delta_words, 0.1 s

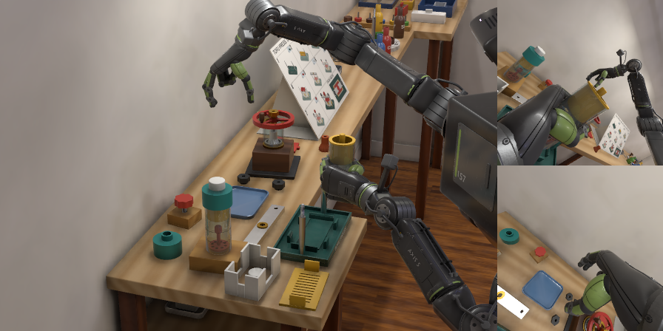R -48 704 1862, 15 99 -4, -96 15 22, 78, tips 15 0 124, 23 93 125, 6 93 126, -10 40 66, -21 39 60. L 188 759 1640, 6 -5 100, 100 5 -5, 10, tips 14 -25 122, 17 -55 122, 5 -45 120, -13 -49 120, -29 -62 108. Base. Camera 978, 0 43 90, 100 1 0

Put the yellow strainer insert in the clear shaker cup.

R left 2 near 4 tipaway 0 close 1t500500500i500500500m500500500r500500500l500500500 L left 2 near 4 close 10t500466489i502517494m499500500r500502499l500503500 B522523559
